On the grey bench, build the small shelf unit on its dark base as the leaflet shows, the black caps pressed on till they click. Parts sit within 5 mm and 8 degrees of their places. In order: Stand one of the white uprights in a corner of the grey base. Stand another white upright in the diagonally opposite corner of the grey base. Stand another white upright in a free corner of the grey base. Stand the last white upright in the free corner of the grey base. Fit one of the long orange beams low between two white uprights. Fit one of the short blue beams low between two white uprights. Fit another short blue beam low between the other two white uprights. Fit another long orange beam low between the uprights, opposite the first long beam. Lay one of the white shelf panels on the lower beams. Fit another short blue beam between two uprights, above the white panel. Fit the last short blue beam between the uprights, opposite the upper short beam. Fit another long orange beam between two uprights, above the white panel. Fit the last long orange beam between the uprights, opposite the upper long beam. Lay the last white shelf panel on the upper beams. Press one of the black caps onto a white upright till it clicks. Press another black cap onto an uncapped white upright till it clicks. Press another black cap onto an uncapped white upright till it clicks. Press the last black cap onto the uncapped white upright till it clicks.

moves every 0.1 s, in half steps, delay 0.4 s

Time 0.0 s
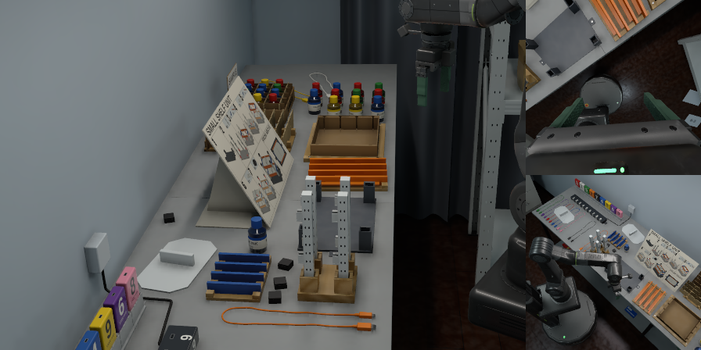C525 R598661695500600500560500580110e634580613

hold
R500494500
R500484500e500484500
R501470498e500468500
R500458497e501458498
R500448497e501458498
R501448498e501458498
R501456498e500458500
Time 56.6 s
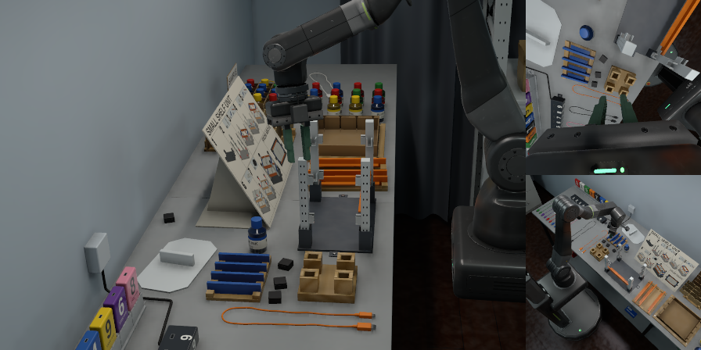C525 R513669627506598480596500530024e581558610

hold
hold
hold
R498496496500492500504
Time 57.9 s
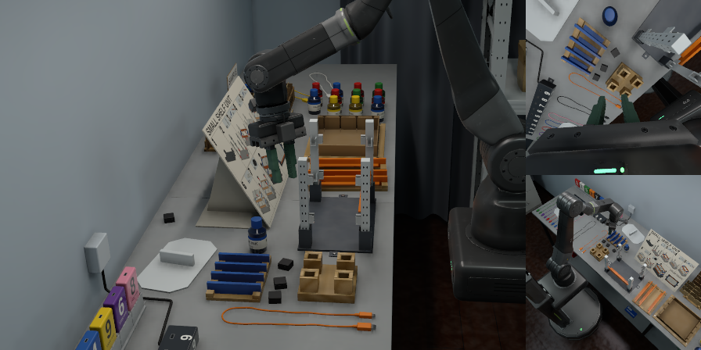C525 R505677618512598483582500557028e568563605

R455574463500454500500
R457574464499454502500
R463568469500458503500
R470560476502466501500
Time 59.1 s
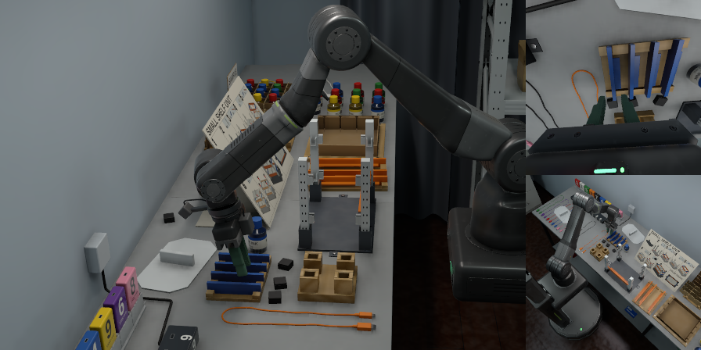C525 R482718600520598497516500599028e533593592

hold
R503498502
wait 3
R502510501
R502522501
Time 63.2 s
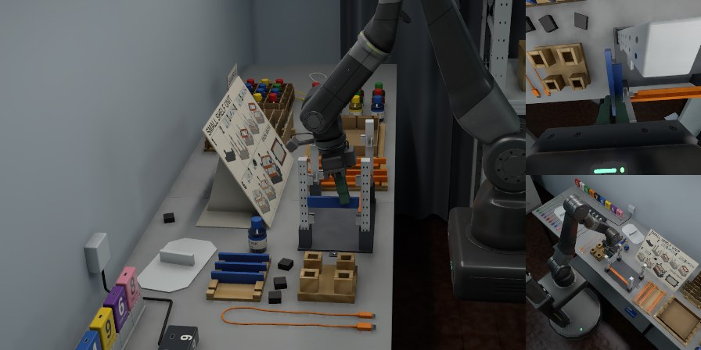C525 R540701640520598496516500599007e568564614

hold
hold
R501500498
hold
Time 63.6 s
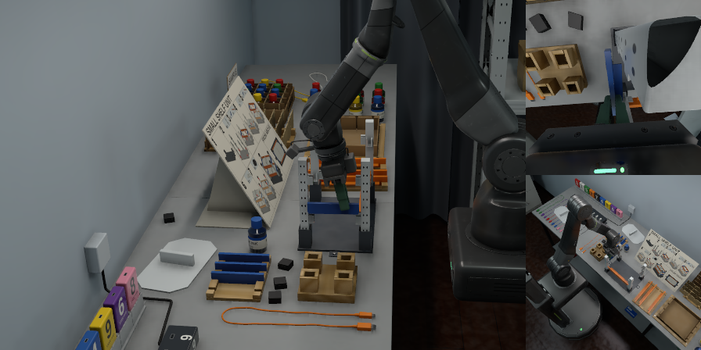C525 R540705641520598497515500599007e564566616

hold
R501498498
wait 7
R505502503500496500500
R507504507500492500500
R506506512500490500500
R505506513500488500500
R506504512
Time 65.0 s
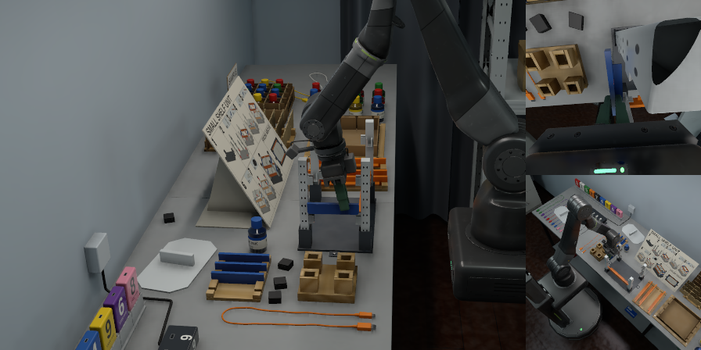C525 R539705640520598497515500599007e564566615

R507500507
R507500507499504502500
R506502509500510500500
R505504511500512500500
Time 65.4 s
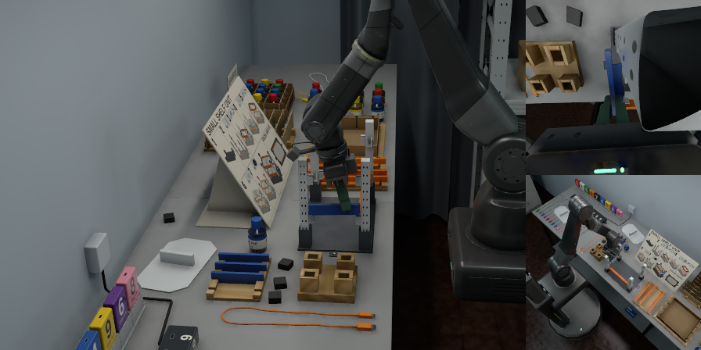C525 R540706642521598498509500600007e563567617

R501510508500512500500
R502518504500508500500
R500524500
R501524498
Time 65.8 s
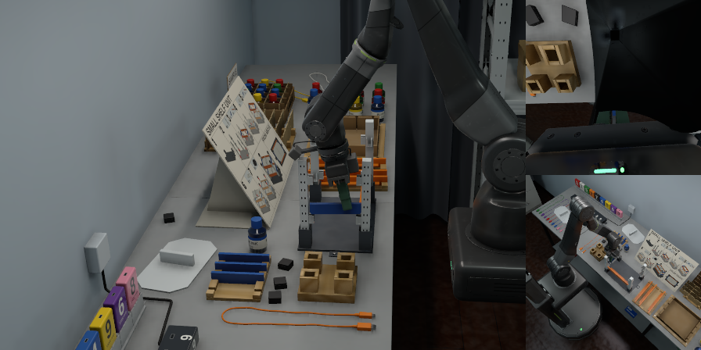C525 R541707645520598497509501600007e563568619

R501520498
R503510500
hold
hold
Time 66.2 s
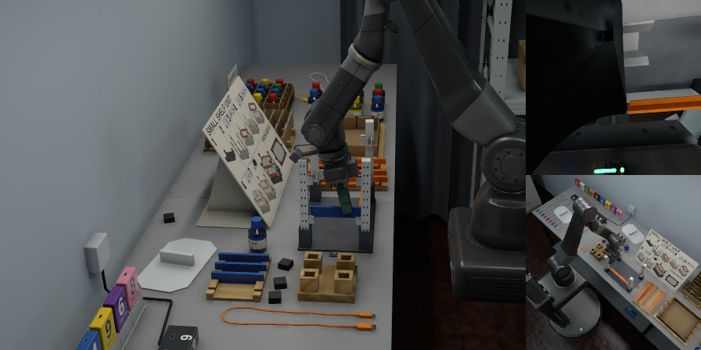C525 R541710646520598496517501599007e560570621

R501502498500500500517
hold
hold
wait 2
R503498500
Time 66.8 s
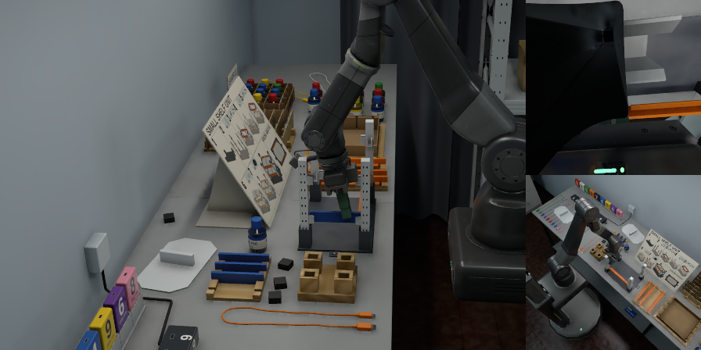C525 R541713646520598496517501599007e557572622

R503486500
R503468500
R500438497
R496408492
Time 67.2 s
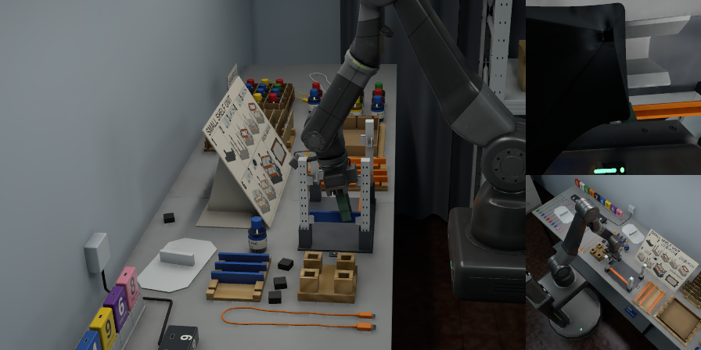C525 R541714646520598496516501599024e557572622

R482404477500500500504
R464424457
R443460435
R427494419
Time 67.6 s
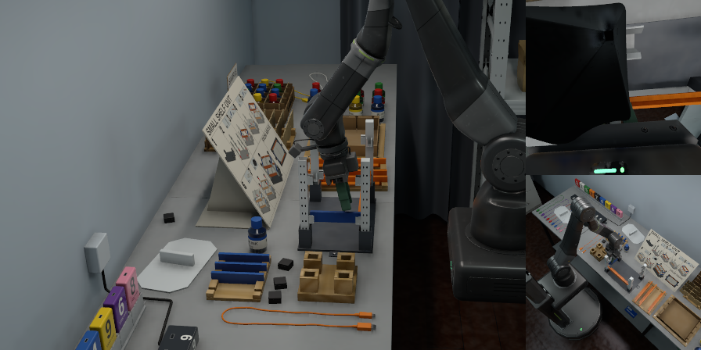C525 R541704646520598496516501599024e563568620

R416518414500500500500
R411530415
R404538427
R396540446
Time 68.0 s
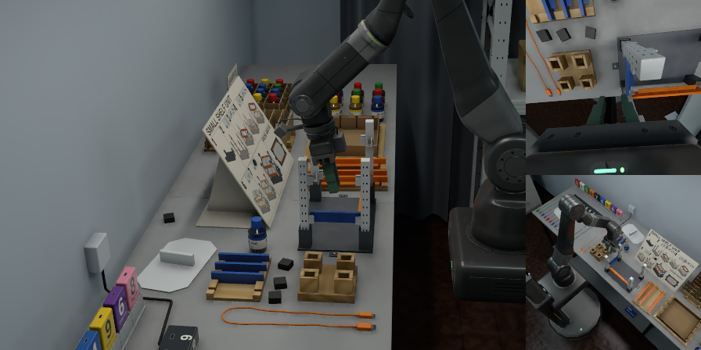C525 R531691635520598496516500599028e572561611

R391540474
R391542506
R408556523
R435576523
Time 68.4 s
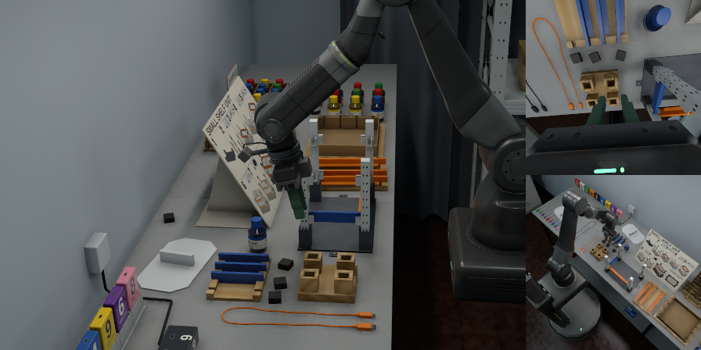C525 R514696620521598497516500599028e559568603

R464578513
R485564507
R500540503
R503518502
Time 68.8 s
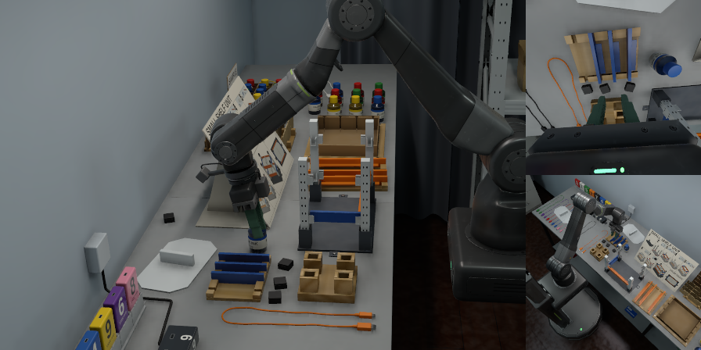C525 R490708619521598496516500599028e542583603

hold
hold
hold
R503514500
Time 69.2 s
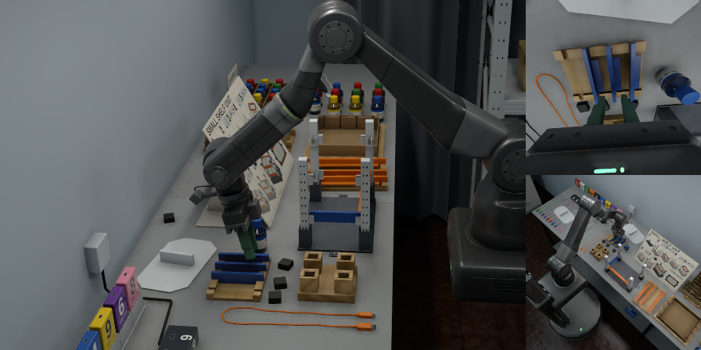C525 R486720620521598496516500599028e533593604

R503530500500498500500
R502536501
R502532501502498501472
R502520501
R503508500
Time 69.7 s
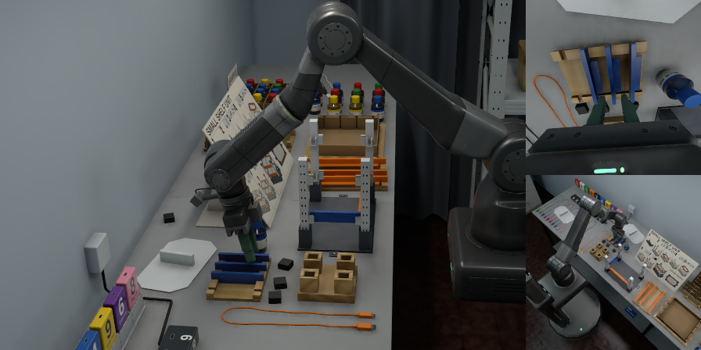C525 R486723620520598496516500599028e532594604

R502502501500500500500
hold
hold
hold
